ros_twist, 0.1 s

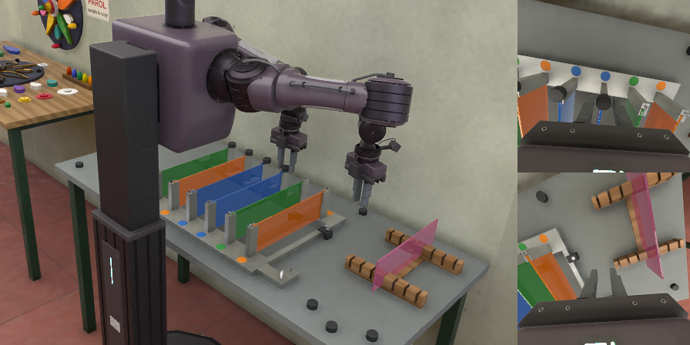R 386 -358 181, 0 0 -100, -26 -97 0, 22. L 474 -18 128, 0 0 -100, 9 -100 0, 35. Base. Camera -792 -1054 891, 66 61 -44, 69 -72 6

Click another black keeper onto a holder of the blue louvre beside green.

right_twist: {linear: {x: 0.000, y: 0.000, z: 0.000}, angular: {x: 0.00, y: 0.00, z: 0.00}}
right_gripper: {position: 0.022}
left_twist: {linear: {x: 0.000, y: 0.000, z: 0.060}, angular: {x: 0.00, y: 0.00, z: 0.00}}
left_gripper: {position: 0.041}
cmd_vel: {linear: {x: 0.000, y: 0.000}, angular: {z: 0.00}}
